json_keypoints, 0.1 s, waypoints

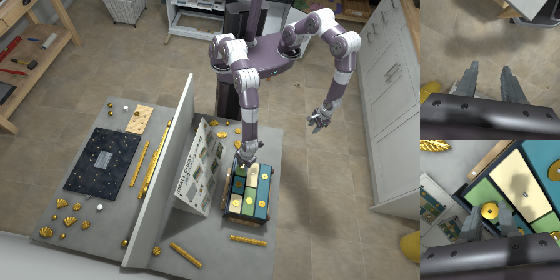R 525 -208 137, 0 1 -100, 86 52 1, 31. L 424 252 151, 0 0 -100, -99 10 0, 41. Base. Camera 932 -535 1255, -46 16 -87, 28 96 3
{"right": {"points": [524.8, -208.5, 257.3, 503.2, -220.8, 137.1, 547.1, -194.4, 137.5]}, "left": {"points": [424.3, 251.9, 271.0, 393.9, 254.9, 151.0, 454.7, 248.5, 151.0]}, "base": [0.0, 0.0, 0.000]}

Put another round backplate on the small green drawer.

{"right": {"points": [524.3, -208.1, 243.3, 505.0, -219.2, 123.1, 544.9, -195.2, 123.5]}, "left": {"points": [424.0, 252.3, 270.9, 394.0, 254.9, 150.8, 454.9, 248.7, 151.0]}, "base": [0.0, 0.1, 0.000]}
